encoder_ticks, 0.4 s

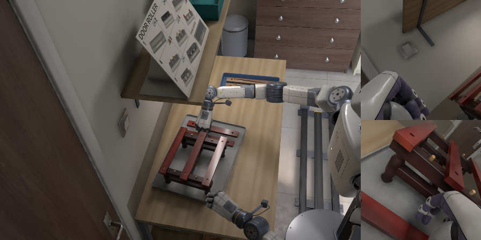R joints 54 41 -41 49 -84 79 101, 636 -347 38, 3 8 -100, 31 95 9, 44, tips 15 17 124, 24 76 125, 6 76 126, -10 40 66, -22 39 60. L joints 42 54 -49 113 -146 16 -149, 608 122 222, 58 -47 -67, -52 42 -74, 0, tips 21 -44 81, 18 -48 124, 6 -44 74, -10 -40 66, -22 -38 59. Torso joints 685. Base. Camera 561 825 1504, 11 -65 -75, -99 -5 -10
2662,2509,1582,2610,1093,2947,3198,44,15,17,124,24,76,125,6,76,126,-10,40,66,-22,39,60,2525,2659,1486,3333,384,2233,357,0,21,-44,81,18,-48,124,6,-44,74,-10,-40,66,-22,-38,59,685,0,0,2048

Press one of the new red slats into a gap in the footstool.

2665,2501,1551,2615,1050,2927,3218,44,15,17,125,24,76,126,6,76,126,-10,40,66,-21,39,60,2525,2660,1486,3333,384,2233,357,0,21,-45,80,18,-48,124,6,-43,74,-10,-40,66,-22,-38,60,685,0,0,2048
